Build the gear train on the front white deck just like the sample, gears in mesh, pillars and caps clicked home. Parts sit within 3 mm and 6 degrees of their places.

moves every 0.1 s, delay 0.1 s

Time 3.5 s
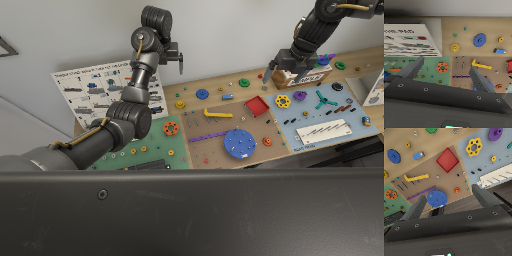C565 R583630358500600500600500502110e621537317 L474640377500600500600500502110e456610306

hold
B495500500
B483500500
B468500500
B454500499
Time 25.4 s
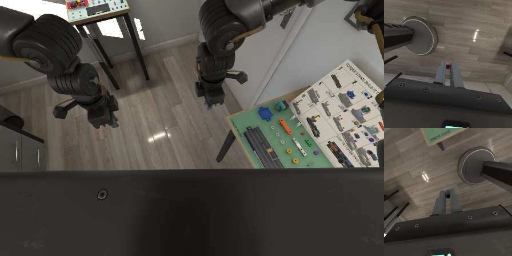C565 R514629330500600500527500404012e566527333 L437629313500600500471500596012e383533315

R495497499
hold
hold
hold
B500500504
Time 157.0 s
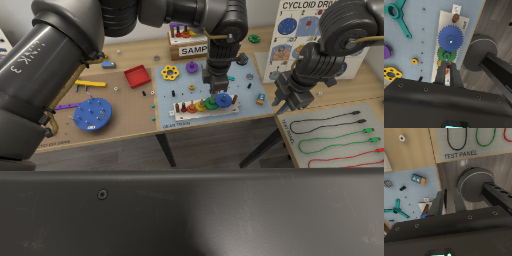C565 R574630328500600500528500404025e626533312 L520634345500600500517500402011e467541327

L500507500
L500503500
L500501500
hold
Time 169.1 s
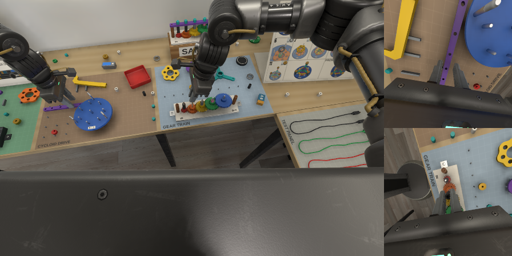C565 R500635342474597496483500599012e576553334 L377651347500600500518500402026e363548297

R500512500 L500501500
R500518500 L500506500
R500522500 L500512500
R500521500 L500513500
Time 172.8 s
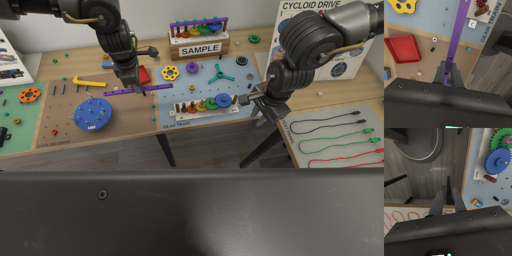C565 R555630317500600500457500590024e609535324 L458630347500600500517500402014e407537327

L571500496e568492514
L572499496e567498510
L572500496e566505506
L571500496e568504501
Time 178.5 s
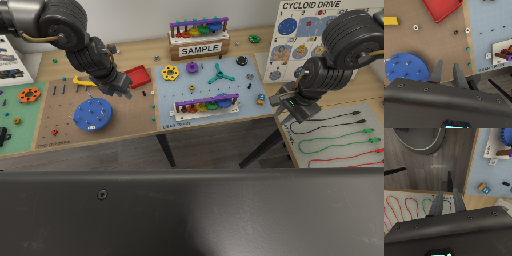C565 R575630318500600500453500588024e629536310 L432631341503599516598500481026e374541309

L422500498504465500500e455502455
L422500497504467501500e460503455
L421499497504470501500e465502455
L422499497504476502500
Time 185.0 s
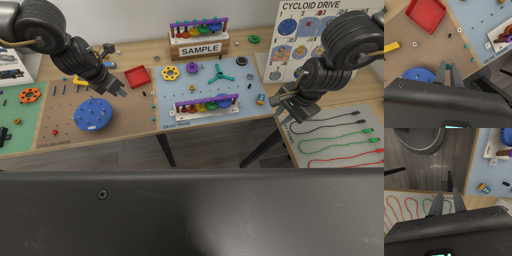C565 R575630318500600500453500588024e629536311 L444630344516597520576500435013e379541313

L576499503500520500500
L575501502500520500500
L575500502500520499500
L576500502500520499500e564500523
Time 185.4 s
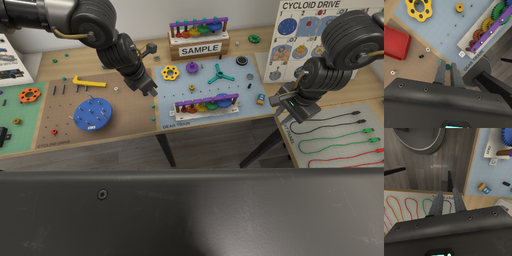C565 R575630318500600500453500588024e629536310 L469630345520597515560500420013e396541323

L576500503500520499500
L576500503500520500500
L575500503500519500500
L574500502501517500500e571501504
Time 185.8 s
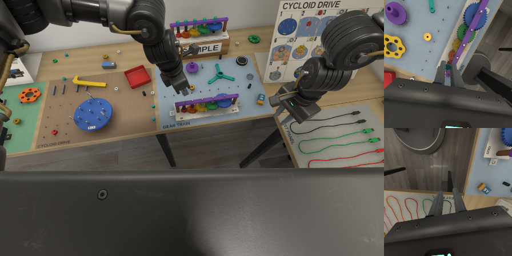C565 R575630318500600500453500588024e629536311 L501630347524597508534499406013e428542332

L570500502501514500500e567500500
L564500502501510500500e565499495
L554502502500507499500
L542508501
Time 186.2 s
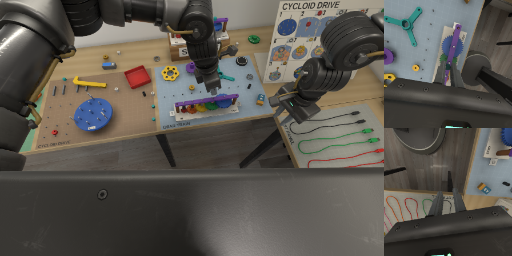C565 R575631318500600500453500588024e629537311 L523631347524597505520500402013e447543332

L527512501
L513512501501500500500
L504510501
L500506500
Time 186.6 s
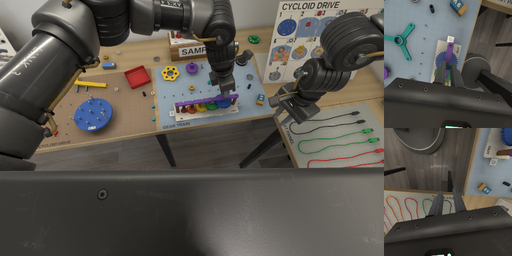C565 R575631318500600500453500588024e629537311 L533635348525597504518500402013e460546329

L500503501
L500501500
hold
hold
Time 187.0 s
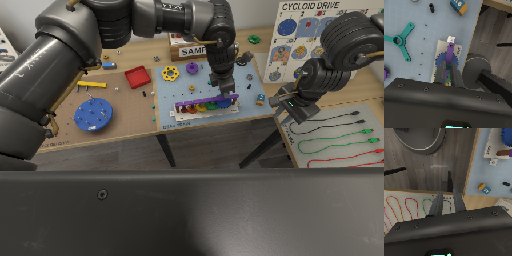C565 R575631318500600500453500588024e629537311 L533636348525597505518500402013e460548329

hold
L499501500
L499503500
L499504500
L500505500
L500504500
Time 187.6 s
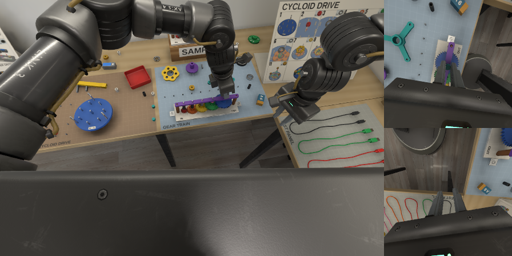C565 R575631318500600500453500588024e629537311 L533637348525597505518500402013e460548329

L500504499
L500504500
L500505500
L500505500
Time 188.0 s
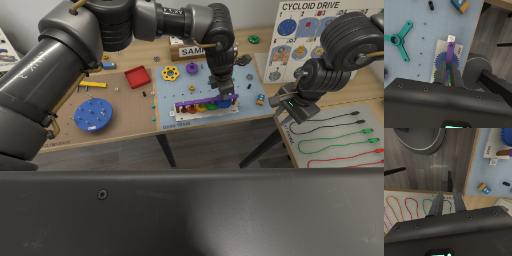C565 R575631318500600500453500588024e629537311 L533639348525597505518500402013e460549329

L500505500
L500506500
L499507500
hold
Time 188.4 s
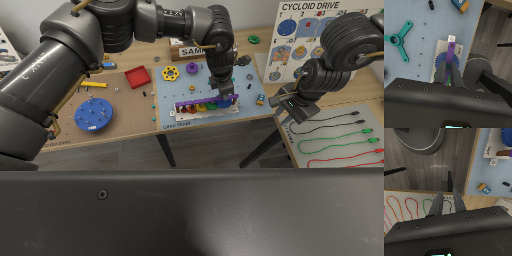C565 R575631318500600500453500588024e629537311 L533640348525597505518500402013e461550329

hold
L500504500
L500502500
L500499500
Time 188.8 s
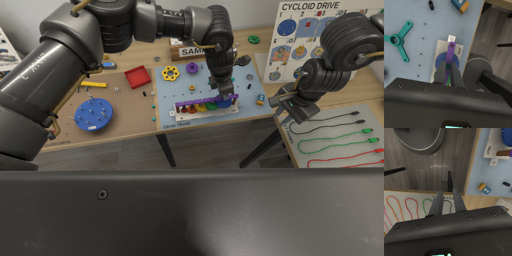C565 R575631318500600500453500588024e629537311 L533640348525597505518500402013e461550329

L500497500
hold
hold
hold
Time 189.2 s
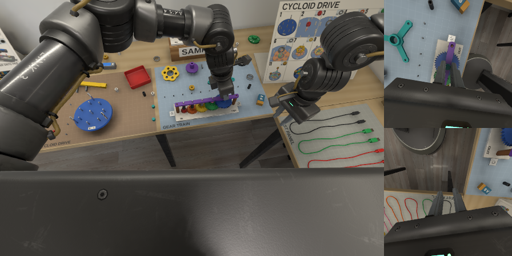C565 R575631318500600500453500588024e629537310 L533639348525597505518500402013e460550329

R500500499500500500503 L500496500500500500512
hold
hold
hold
L498497499
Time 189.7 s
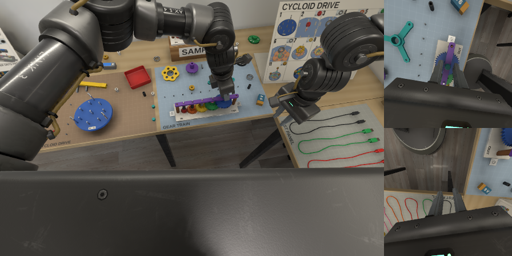C565 R575631318500600500453500588024e629537311 L533638348525597505518500402025e461549329

L497489500
R495499501 L487480502
R486499502 L471477505500501501500
R470500504500501500500 L454478508499501502500e460478507
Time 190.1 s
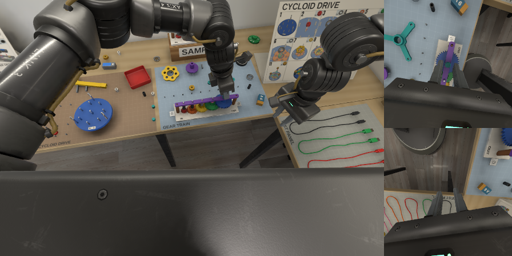C565 R574631318500600500453500588027e627537312 L530634348525597505518500402025e455545330

R452500506500502501500 L444483510499501503500e455479506
R437500508499503502500 L439486512499501504500e457479503
R428500509498505504500e440500535 L439487511499501505500e457482501
R424502508498506505500e437504531 L438487511499501506500
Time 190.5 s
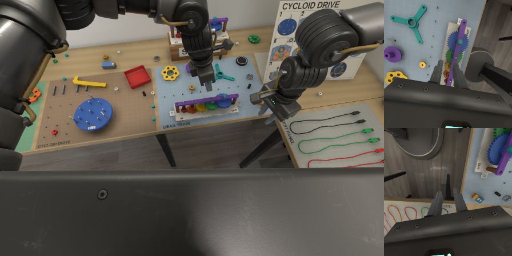C565 R556630320499600499456500590027e609537324 L510627352521598504516500401025e439537332

R423501508498507506500e438503526 L439486510499501506500
R423501508498507506500 L439487511499501506500
R422500510498507506500 L439487511499501505500
R422501509498506506500 L439488511499501505500
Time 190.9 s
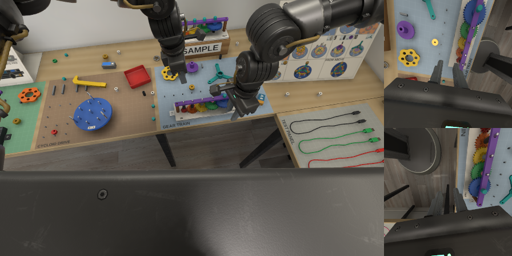C565 R527631323492600496464500593027e585539333 L487622356514599502515500401025e423531330

R422500509499506506500 L439487511499501505500
R423500509499506506500e440509504 L440486511499501506500
R423501509499507506500e440507501 L439486511499501506500e470483488
R423501510499507506500 L440486510499501506500e472484488
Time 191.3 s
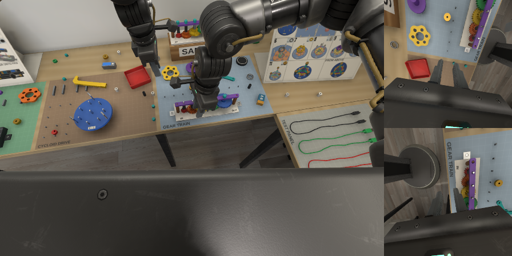C565 R501631326485599495470500596027e568542335 L467617359509600501514500401025e413527327

R423502510500507506500 L441487510499501505500e472485487
R428510510500506505500 L446488510499501504500
R439524508500506505500 L454490509
R457536507500504504500 L465492507500500502500
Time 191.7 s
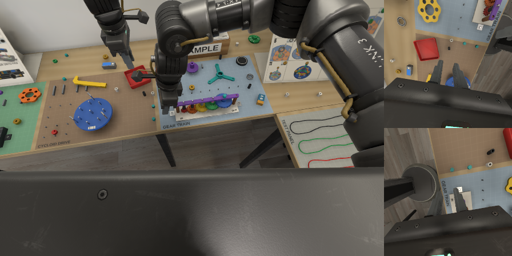C565 R470633329478597495480500598027e541548332 L443612364502600500512500401025e401521322

R477541504 L476495504
R492536503 L487496503
R500526502 L495498501
R502514501
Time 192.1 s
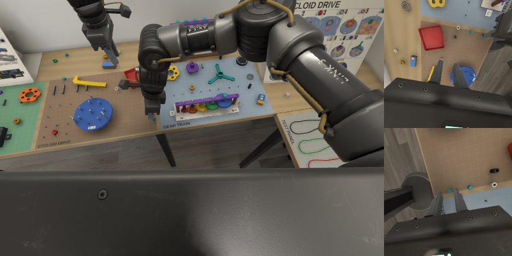C565 R460647330475597495482500598027e535558329 L434610365501600500512500401025e397521320

R501508501
hold
hold
hold
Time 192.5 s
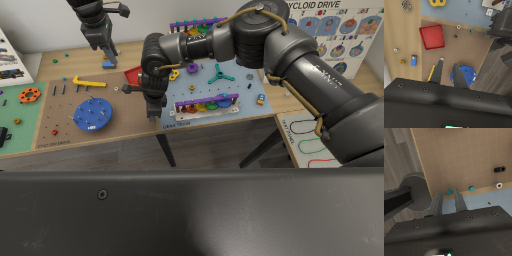C565 R461650331475597496482500598027e535559329 L434610365501600500512500401025e397521320

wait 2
R500508500
R500514500
R500517499
R500512500
